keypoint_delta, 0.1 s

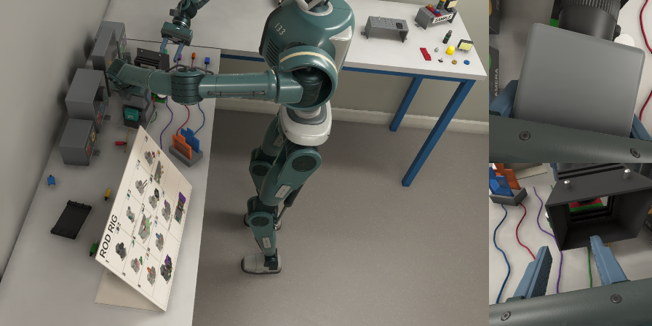R -173 1109 1394, -27 42 -87, -96 -10 25, 47. L -263 1124 1184, 10 89 45, 98 0 -21, 82. Base. Camera 1226, 8 77 63, 100 -10 0

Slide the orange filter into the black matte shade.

R518436500488524514490515515 L502513505487500503512500497 B500500500
